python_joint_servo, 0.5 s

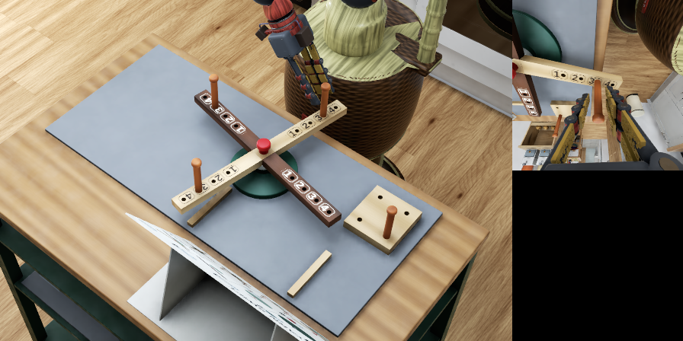R joints 3 -27 42 114 35 63 -120, 359 123 1022, -6 51 -86, -99 -12 0, 32. Torso joints 148. Camera 1472 869 2346, -49 -41 -77, -64 77 0
arm.servo_j([0.060, -0.472, 0.726, 1.989, 0.614, 1.092, -2.098])
arm.gripper.move(0.032)
torso.move(0.148)

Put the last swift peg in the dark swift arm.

arm.servo_j([0.000, -0.480, 0.626, 1.924, 0.611, 1.150, -1.854])
arm.gripper.move(0.036)
